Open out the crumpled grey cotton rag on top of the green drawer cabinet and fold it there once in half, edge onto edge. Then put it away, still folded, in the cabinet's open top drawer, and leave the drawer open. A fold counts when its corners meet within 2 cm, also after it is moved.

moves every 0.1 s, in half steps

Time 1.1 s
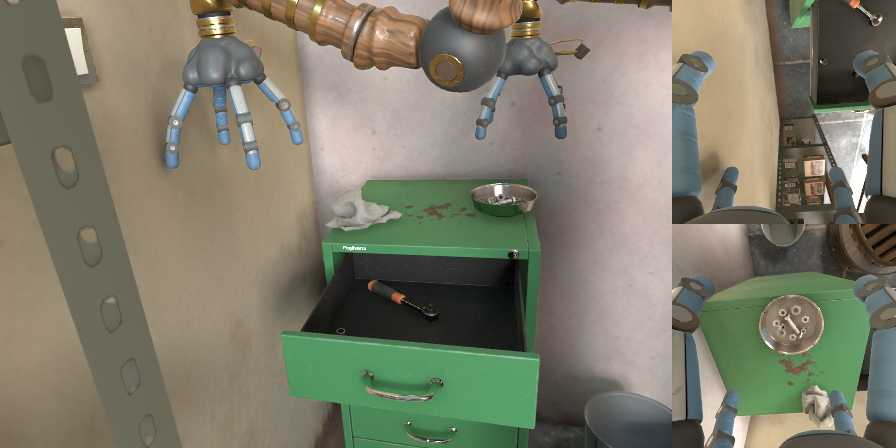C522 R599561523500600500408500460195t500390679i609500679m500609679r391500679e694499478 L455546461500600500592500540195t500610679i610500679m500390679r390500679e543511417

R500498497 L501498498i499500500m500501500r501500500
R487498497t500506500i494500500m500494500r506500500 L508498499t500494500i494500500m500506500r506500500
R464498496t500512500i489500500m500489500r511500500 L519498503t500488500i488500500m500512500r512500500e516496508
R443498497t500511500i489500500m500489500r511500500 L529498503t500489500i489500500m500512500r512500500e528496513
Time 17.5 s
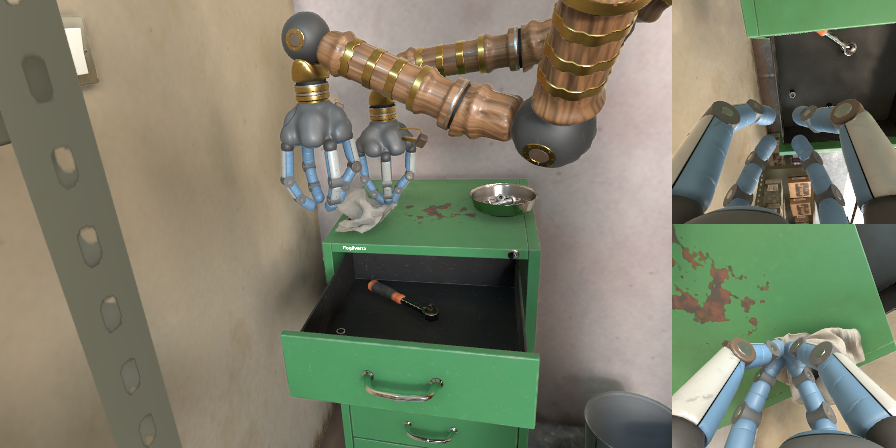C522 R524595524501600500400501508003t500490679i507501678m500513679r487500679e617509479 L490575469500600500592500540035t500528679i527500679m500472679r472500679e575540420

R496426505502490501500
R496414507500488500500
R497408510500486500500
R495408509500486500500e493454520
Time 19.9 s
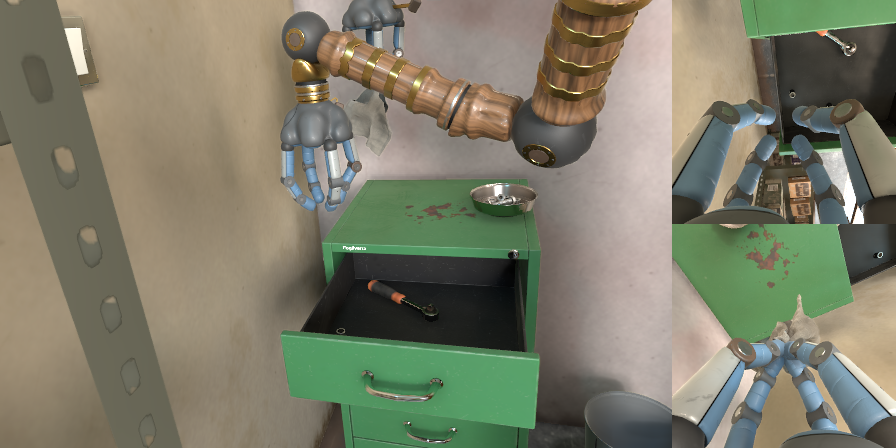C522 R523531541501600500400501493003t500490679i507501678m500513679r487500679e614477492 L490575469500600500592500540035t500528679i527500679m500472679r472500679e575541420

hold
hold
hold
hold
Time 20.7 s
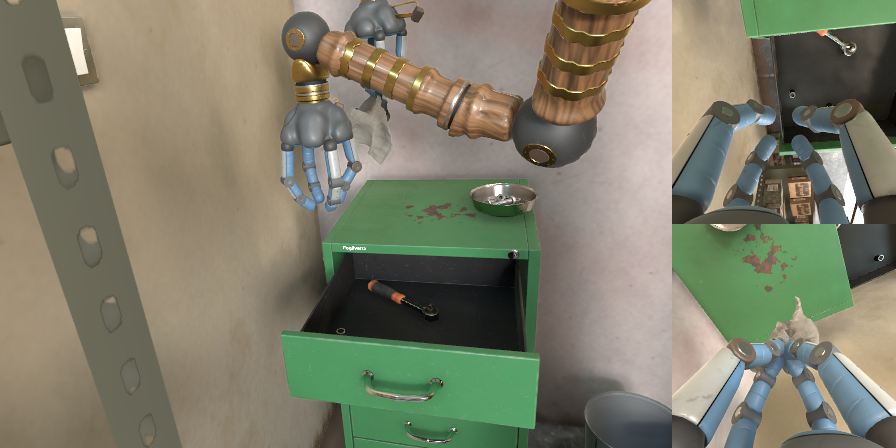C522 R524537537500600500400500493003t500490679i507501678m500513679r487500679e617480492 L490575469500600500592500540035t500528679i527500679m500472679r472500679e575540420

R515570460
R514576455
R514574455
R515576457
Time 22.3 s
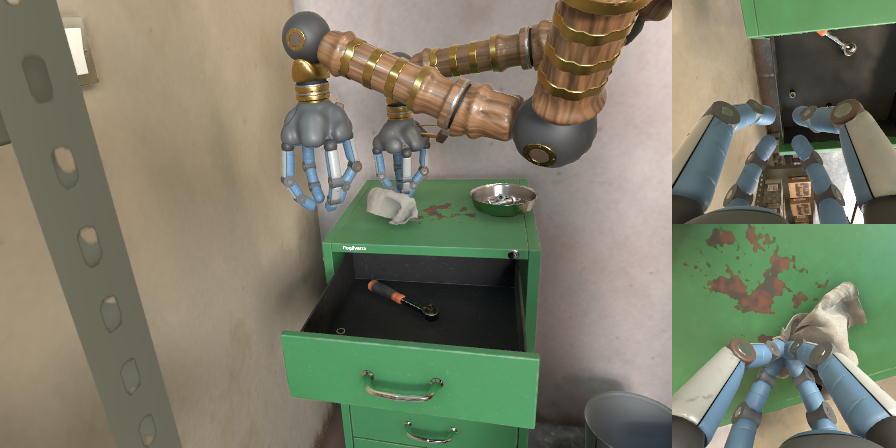C522 R535600536500600500400500492003t500490679i507501678m500513679r487500679e623509483 L490575469500600500592500540035t500528679i527500679m500472679r472500679e575540420

R509518518
R506508508
R504500501
hold
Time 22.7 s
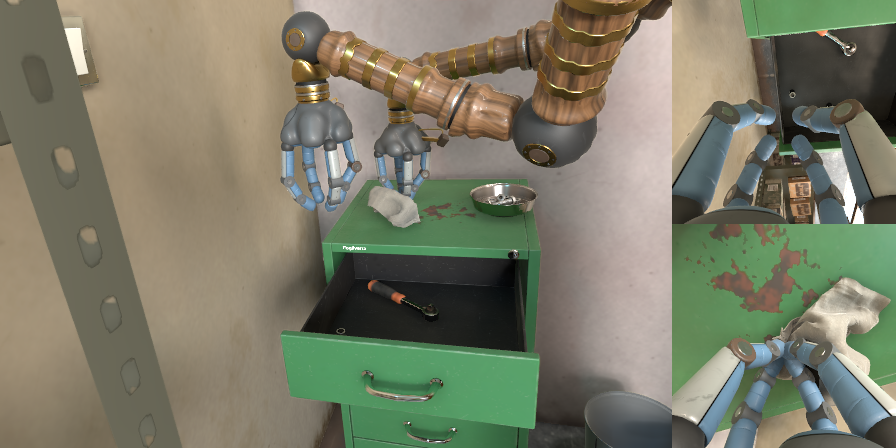C522 R535602539500600500400500492003t500490679i507501678m500513679r487500679e621508482 L490575469500600500592500540035t500528679i527500679m500472679r472500679e575540420

hold
Rt500516490m500475484r525500484
Rt500508493i488499490m500485489r516500489
Rt500492499i507499498m500503496r497500496
Rt500484500i521499501m499515499r484500499
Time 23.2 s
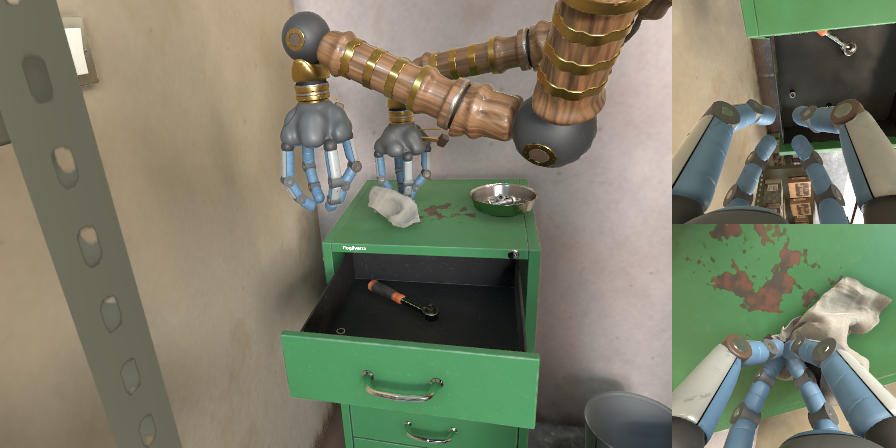C522 R535602539500600500400500492009t500486677i510500676m501514677r488499676e621508482 L490575469500600500592500540035t500528679i527500679m500472679r472500679e575540420

Rt500483501i522500502m499518501r480501502
Rt500488501i517500502
Ri507500501m500507501r493500501
hold
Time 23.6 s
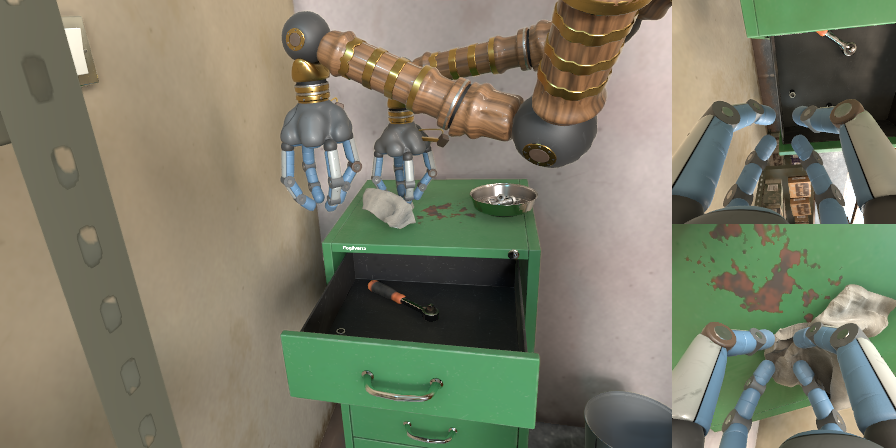C522 R535602539500600500400500492040t500471679i530500679m500530678r470500678e621508482 L490575469500600500592500540035t500528679i527500679m500472679r472500679e575540420

hold
hold
R509474492500492500500
R519448487500484500500e538496524
R532432480500478500500
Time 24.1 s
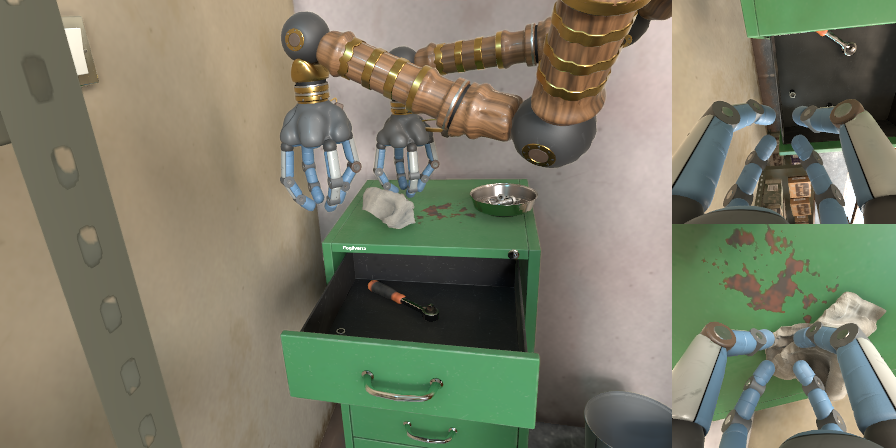C522 R538594537500600501401500484040t500471679i530500679m500530678r470500678e627509485 L490575469500600500592500540035t500528679i527500679m500472679r472500679e575540420

R544426472497476500500
R553434461497484500500
R561446452
R566454446
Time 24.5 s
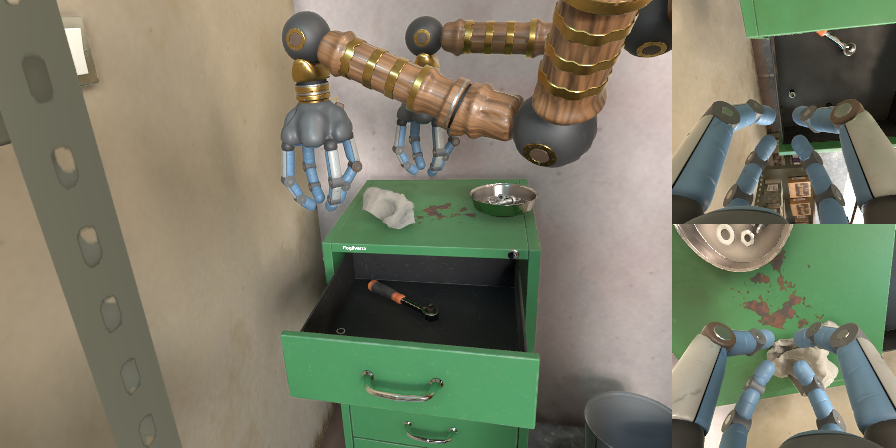C522 R548582530499600501403499475040t500471679i530500679m500530678r470500678e645514489 L490575469500600500592500540035t500528679i527500679m500472679r472500679e575540420

R569458445
R566462449e561520499
R558468452
R544476463
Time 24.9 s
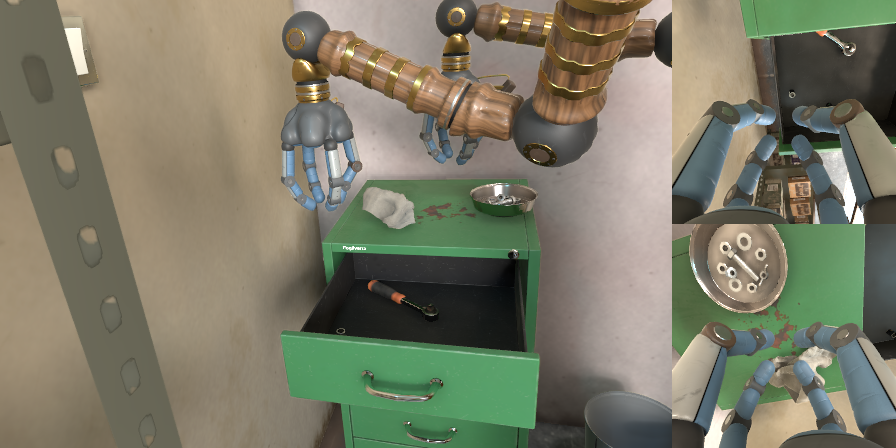C522 R563573518498600501403499475040t500471679i530500679m500530678r470500678e661521488 L490575469500600500592500540035t500528679i527500679m500472679r472500679e575540420

R529484475e522496505
R514490486e509486511
Re498490509
hold
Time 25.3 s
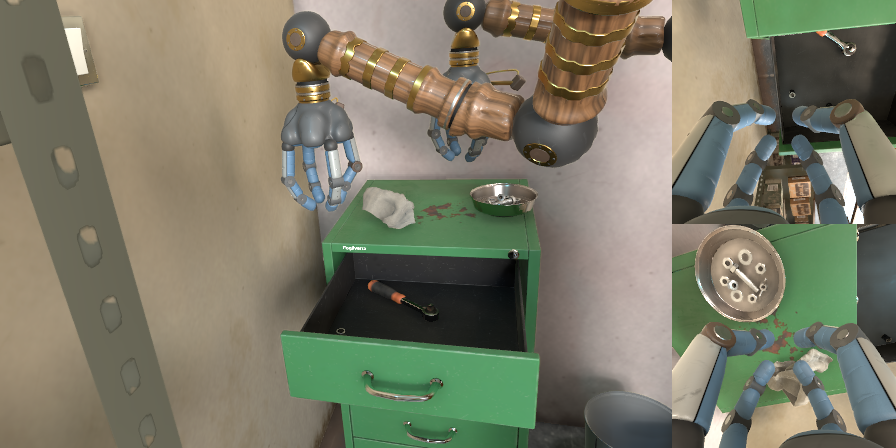C522 R566571516499600500403499475040t500471679i530500679m500530678r470500678e665520489 L490575469500600500592500540035t500528679i527500679m500472679r472500679e575540420

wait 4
R500498497
hold
hold
R477510494500508500500t500502500i498500500m500498500r502500500
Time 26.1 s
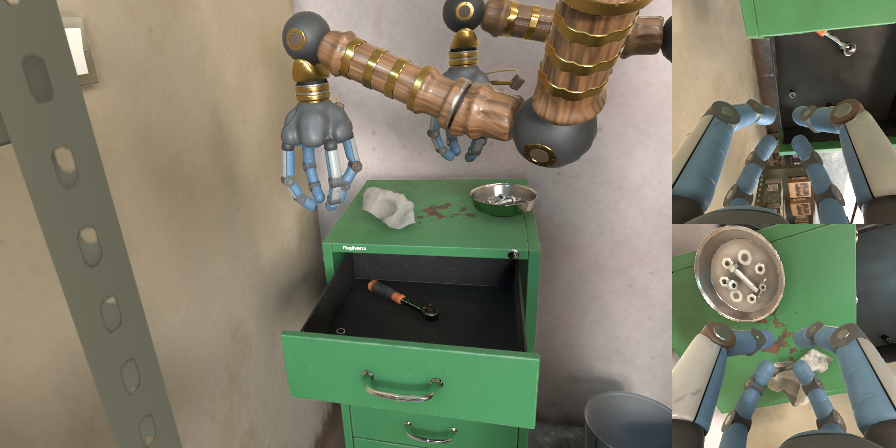C522 R565571516499600500403499475040t500471679i530500679m500530678r470500678e665520489 L490575469500600500592500540035t500528679i527500679m500472679r472500679e575541421

R449522489500514500500t500502499i496500499m500497499r503500499
R433530486501518498500t500507497i489500495m500490496r510500496
R423534486501522498500t500501500i499500500m500499500r500501500
R419534485502522501500t500504499i494500498m500495498r505500498
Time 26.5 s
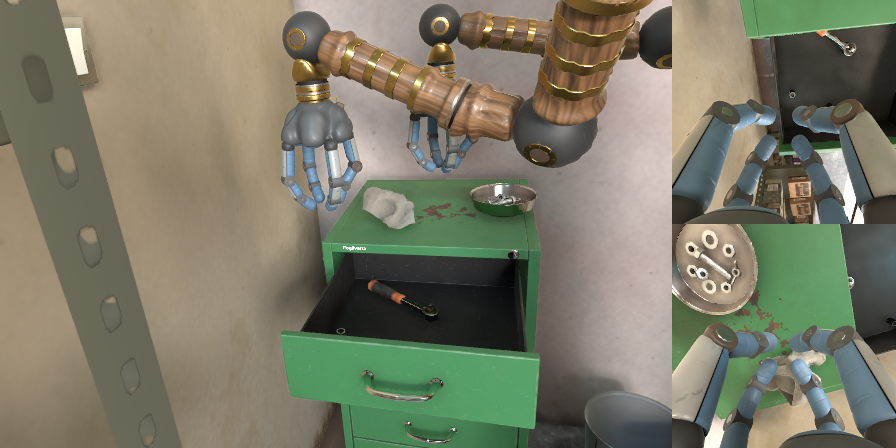C522 R552578514501600499401501488029t500475677i523500676m500524676r476500676e651520487 L490575469500600500592500540035t500528679i527500679m500472679r472500679e575541420

R422536484502522501500t500497502i505500503m500504503r496500503
R425538487502522501500m500503502e423486483
R428544489503520503500r497500502e426484483
R441552495503512503500
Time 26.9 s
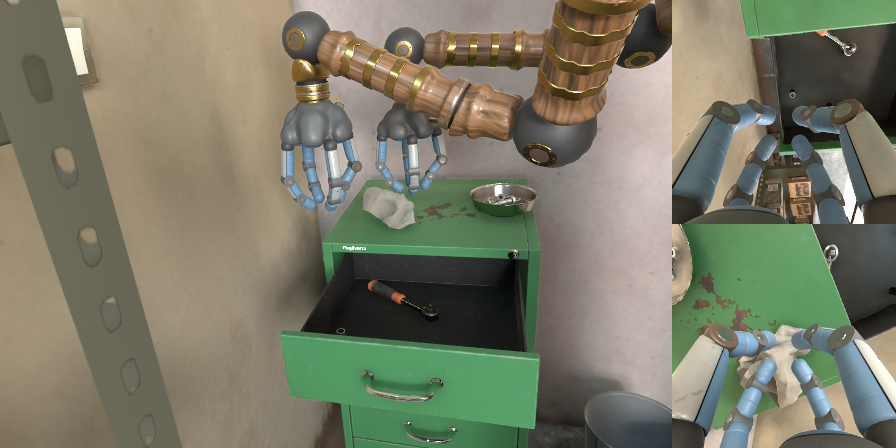C522 R534587511501600499400501505035t500473679i527500679m500527679r473500679e634517483 L490575469500600500592500540035t500528679i527500679m500472679r472500679e575540420

R459560499
R475552502
R489542501
R497534500
